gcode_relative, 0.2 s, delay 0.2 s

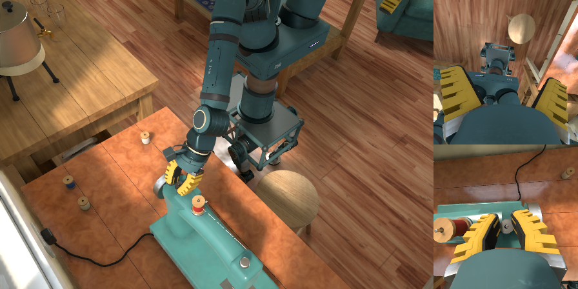R 401 -753 269, 6 -57 -82, -100 -10 0, 18. L 462 -46 548, 0 0 -100, 0 -100 0, 87. Camera 785 -1007 1063, -42 42 -80, 65 76 5

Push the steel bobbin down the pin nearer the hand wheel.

T1 G91 G1 X0.0 Y0.0 Z0.0 A-0.2 B-0.1 C0.0 S37.8
